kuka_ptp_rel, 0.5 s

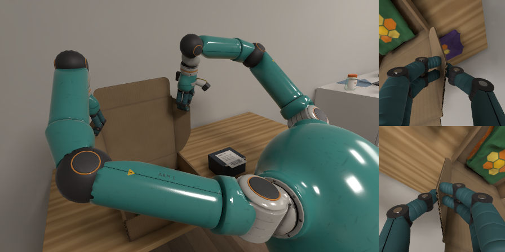R joints 165 48 -88 89 112 -102 -27, 483 -37 1110, 34 -16 -93, -14 97 -22, 0, tips 0 -10 145, 12 4 145, -12 7 146. L joints 137 75 -66 75 -81 96 65, 629 270 1106, 40 -17 -90, 81 53 26, 0, tips 0 7 145, 12 -8 145, -12 -9 146. Torso joints 323. Base. Camera -27 561 1362, 59 -71 -39, -79 -61 -9

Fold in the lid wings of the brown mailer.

R: PTP_REL {A1 -0.36, A2 -2.19, A3 0.99, A4 0.40, A5 -0.92, A6 0.21, A7 16.33}
L: PTP_REL {A1 1.08, A2 2.42, A3 -2.12, A4 5.11, A5 2.01, A6 -1.36, A7 17.17}
SET_torso({t1 1.6})
